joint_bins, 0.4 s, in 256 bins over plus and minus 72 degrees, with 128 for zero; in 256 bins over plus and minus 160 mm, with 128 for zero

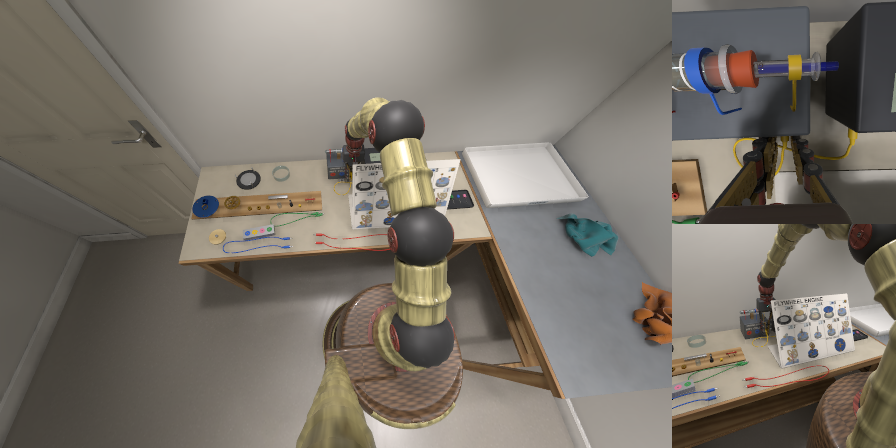R joints -4 47 16 71 0 44 4, 743 52 55, 1 0 -100, 0 -100 0, 19. Torso joints 255. Base. Camera 44 187 926, 45 -4 -89, -8 -100 0

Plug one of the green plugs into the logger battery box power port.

128 127 128 128 128 129 128 51 128 128 128 128
